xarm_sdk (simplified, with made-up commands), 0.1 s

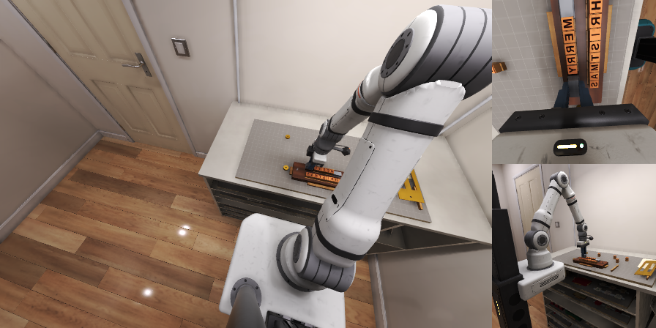R 464 -20 924, 0 1 -100, -100 -1 0, 18. Base. Camera -9 168 1574, 52 14 -84, 26 -97 0
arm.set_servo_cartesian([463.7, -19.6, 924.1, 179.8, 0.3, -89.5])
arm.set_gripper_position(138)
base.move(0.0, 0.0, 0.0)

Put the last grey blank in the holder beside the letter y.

arm.set_servo_cartesian([464.1, -20.6, 919.9, 179.9, 0.3, -89.6])
arm.set_gripper_position(0)
